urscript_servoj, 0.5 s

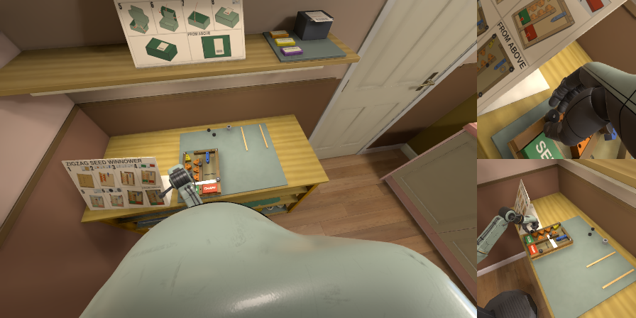R joints -15 0 112 0 -74 0, 551 145 79, 0 0 -100, 97 26 1, 30, tips 20 32 148, 31 81 150, 8 81 150, -13 48 80. Torso joints 749. Base. Head -20 57. Camera 96 -25 876, 52 -19 -84, -34 -94 0
servoj([-0.2585, -0.0003, 1.9511, 0.0038, -1.2997, -0.0054])
rq_move(190)
set_thumb([0.020, 0.032, 0.148])
set_index([0.031, 0.081, 0.150])
set_middle([0.008, 0.081, 0.150])
set_ring([-0.013, 0.048, 0.080])
set_torso([0.749])
set_base([0.000, 0.000, 0.0000])
set_head([-0.3502, 0.9898])

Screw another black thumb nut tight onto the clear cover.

servoj([-0.2121, 0.0124, 1.9391, 0.1166, -1.3104, -0.1788])
rq_move(189)
set_thumb([0.019, 0.031, 0.148])
set_middle([0.008, 0.080, 0.150])
set_base([0.000, 0.000, -0.0002])
